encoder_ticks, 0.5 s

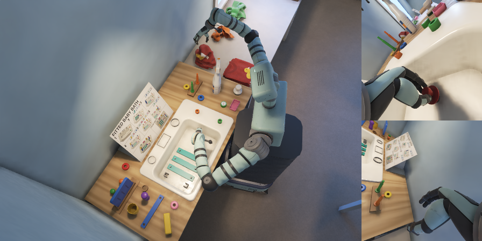R joints 56 86 -7 88 131 -110 30, 498 -424 393, 0 0 -100, 91 42 0, 50, tips 12 8 105, 18 71 106, 3 71 105. L joints 58 59 -68 117 86 -52 6, 408 92 46, 0 0 -100, -25 97 0, 13, tips 13 -25 104, 18 -52 105, 4 -49 105. Torso joints 225. Base. Camera 252 766 1597, 18 -44 -88, -97 -24 -8
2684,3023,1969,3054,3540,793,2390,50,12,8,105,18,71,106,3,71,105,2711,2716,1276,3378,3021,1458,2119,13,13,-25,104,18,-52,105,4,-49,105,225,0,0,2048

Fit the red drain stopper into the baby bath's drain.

2684,3023,1969,3055,3540,793,2390,50,12,8,105,18,71,106,3,71,105,2705,2713,1275,3372,3013,1463,2114,0,13,-34,102,17,-46,104,4,-46,104,225,0,0,2048
